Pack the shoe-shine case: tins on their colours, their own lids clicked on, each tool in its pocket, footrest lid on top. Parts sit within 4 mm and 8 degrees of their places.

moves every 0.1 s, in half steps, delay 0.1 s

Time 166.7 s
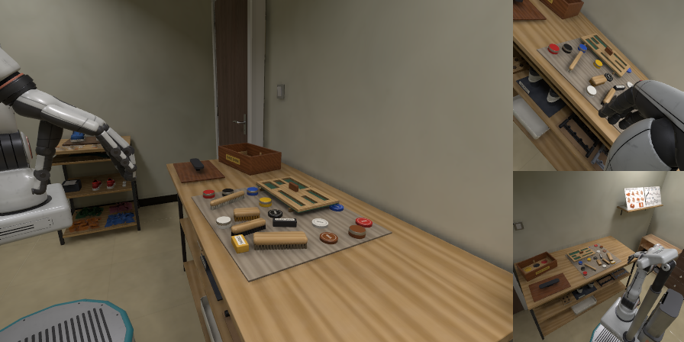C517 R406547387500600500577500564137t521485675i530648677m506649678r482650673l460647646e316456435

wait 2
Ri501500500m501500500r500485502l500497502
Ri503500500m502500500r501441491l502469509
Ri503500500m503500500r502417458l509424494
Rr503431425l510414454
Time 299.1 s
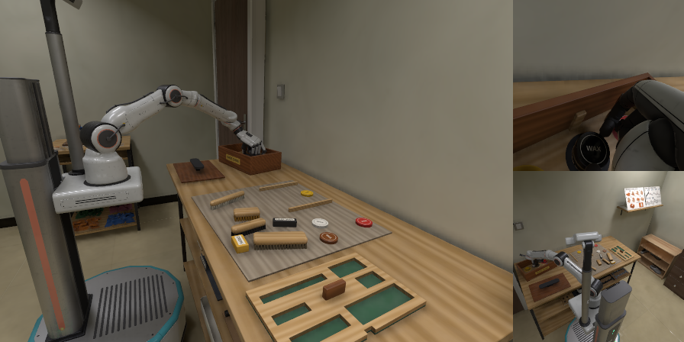C517 R496600649508598518594499466027t523533656i523599657m509564589r486561580l469559573e397506567

R499526496
R498534497
R498542497
R498546497
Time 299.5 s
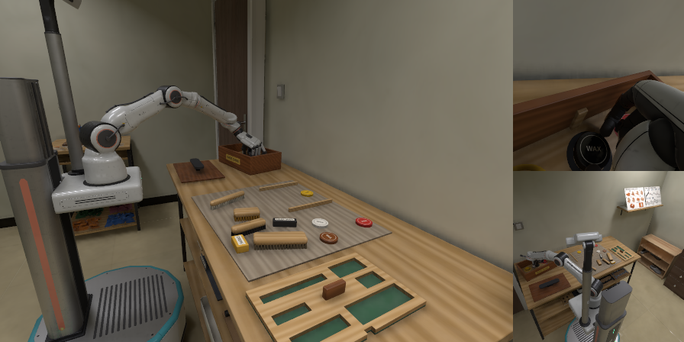C517 R497602649509598519594498466028t523532654i524599655m509564589r486561580l469559573e397507567

R498548497
R498546497i503483495
R498536497
R498524497
R498512497
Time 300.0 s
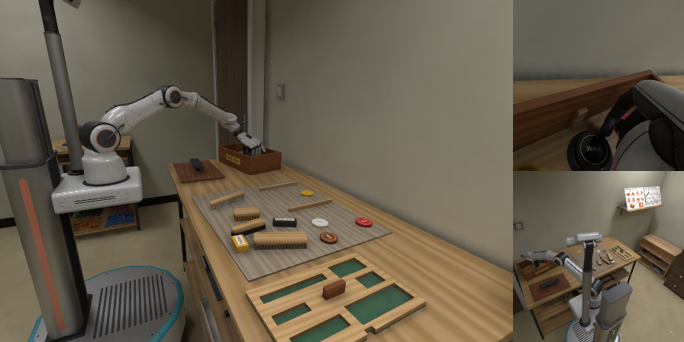C517 R497602649509598519594498466029t523531653i524598654m509564589r486561580l469559573e397507567

R498502497497500502500
R498502497
hold
hold
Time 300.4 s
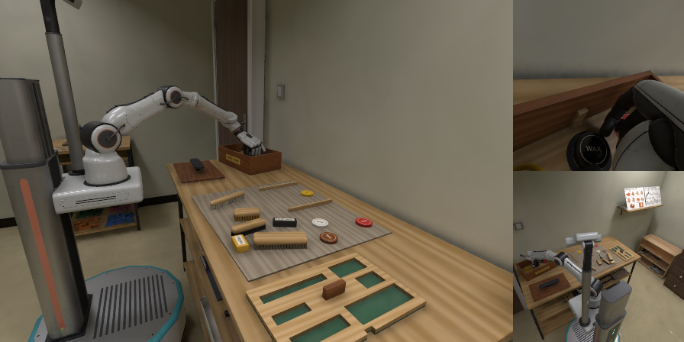C517 R497602649507598518594499466028t523532655i524599656m509564589r486561580l469559573e397507567

R498502497t501510497i502491497
Rt500499500i500499500
R498500497i500501500
R498498497t499498500i499502500
R498496497t499497501i499503502
R500494497t499496503i499503505
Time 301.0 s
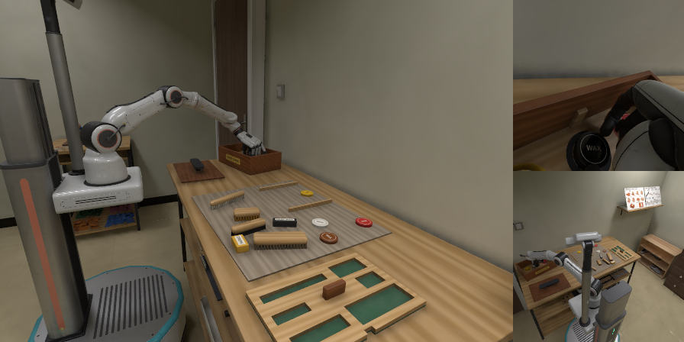C517 R496602649507598518594499466030t523531655i524600656m509564589r486561580l469559573e397507567

R500492497t496496507i498506510m500499506r500497504l501498503
R499492498t496498506i499504506m500499508r500496505l500498504
Rt498501503m500499508r500497509l501497508
Rt500501501m500500509r500499507
